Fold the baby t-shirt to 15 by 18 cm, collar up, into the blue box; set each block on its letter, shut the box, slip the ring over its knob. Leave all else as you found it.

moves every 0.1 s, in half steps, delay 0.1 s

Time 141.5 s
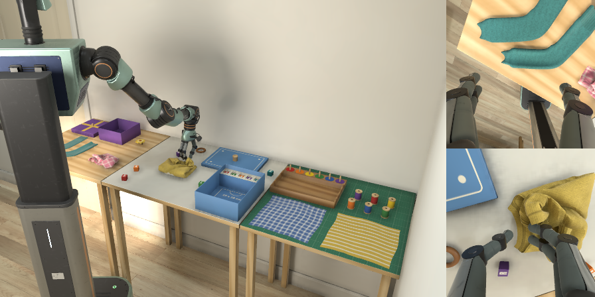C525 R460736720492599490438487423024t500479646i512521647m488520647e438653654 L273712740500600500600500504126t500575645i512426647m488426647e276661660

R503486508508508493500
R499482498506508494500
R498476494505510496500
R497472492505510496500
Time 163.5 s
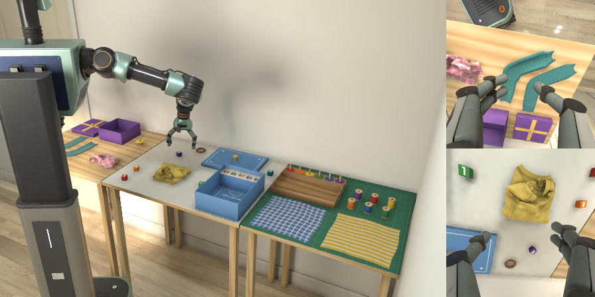C525 R454709699488599507401487510100t500441646i512558647m488559647e473616624 L286704743507600501409506540043t500530646i512471647m488471647e282659664

R504496499506462506500 L509496501502536493500
R504496499506462504500 L507496502502536495500
R504496499508460504500 L509498501502538495500
R503496497508460504500 L508498499502536493500
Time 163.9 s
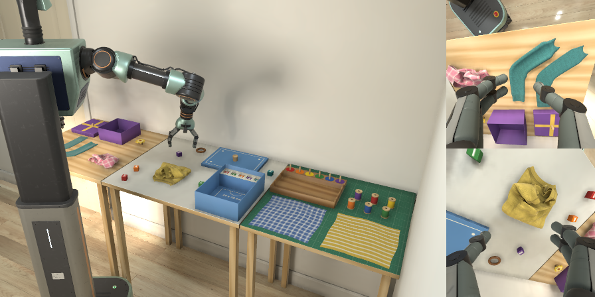C525 R455709699482598508403484483100t500441646i512558647m488559647e473613625 L288703744511599500422509563043t500530646i512471647m488471647e282658665

R503496497506460504500 L508498499502538493500
R506496498506462504500 L509498501502536495500
R504496499506462506500 L509498501504536494500
R503496497506460506500 L511496502504538492500
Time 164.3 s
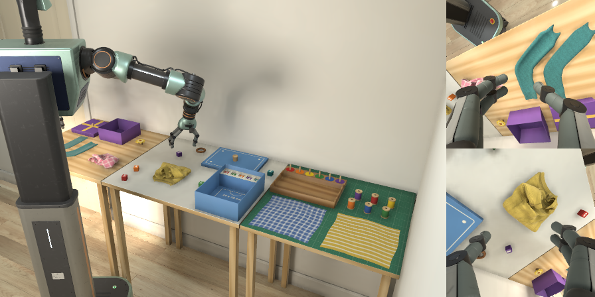C525 R457708699477597506412482455100t500441646i512558647m488559647e473614625 L290703744515599498442511581043t500530646i512471647m488471647e282657666

R504496499508460504500 L511496500502536493500
R506496498508460504500 L511498500502536493500
R504498499506462504500 L509498501502536495500
R504498499506460504500 L510498503502538495500
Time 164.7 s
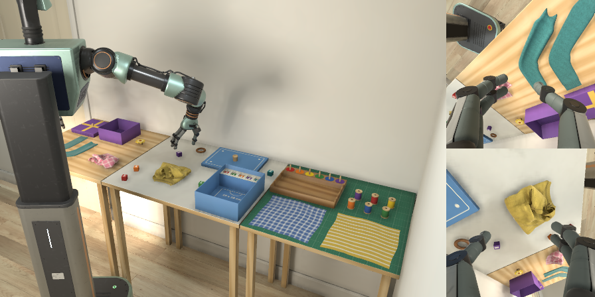C525 R458708699472596504429482432100t500441646i512558647m488559647e472617625 L293703745519598495466512593043t500530646i512471647m488471647e282656668

R502498499506462504500 L511496502502536495500
R501496497505476502500 L506498500502522495500
L501498497501508497500
R499496496
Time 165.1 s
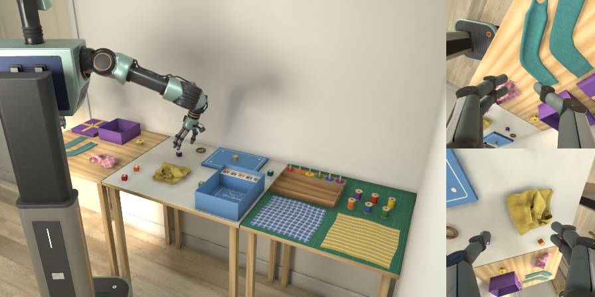C525 R459708699469595501446483418100t500441646i512558647m488559647e470622625 L295703745521597492486511598043t500530646i512471647m488471647e282654670

hold
L497498499
hold
R497498499
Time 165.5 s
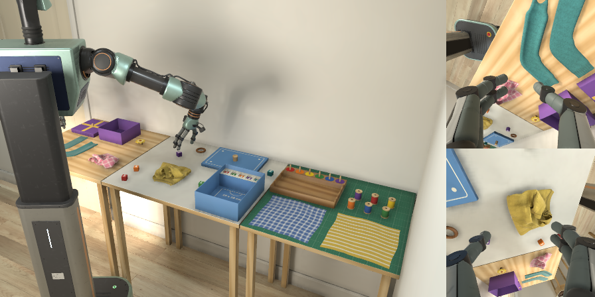C525 R458708699469595501445483418100t500441646i512558647m488559647e470622625 L295703745521597492486511598043t500530646i512471647m488471647e282654670

R494498500 B500499498
R489496504500498500500 B499498497
R484496508 B499497495
R479498514500498500500 B498496493
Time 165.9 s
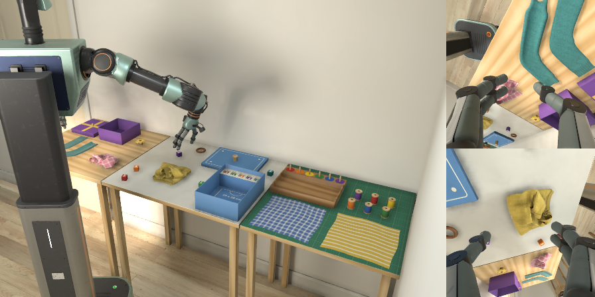C525 R458708700469595501446483418100t500441646i512558647m488559647e470623625 L296703745521597492486511598043t500530646i512471647m488471647e283654670

R476498515500496500500 B498494491
R471498519500496500500 B497493490
R468498522500496500500 B497492488
R463498526500494500500 B497492486
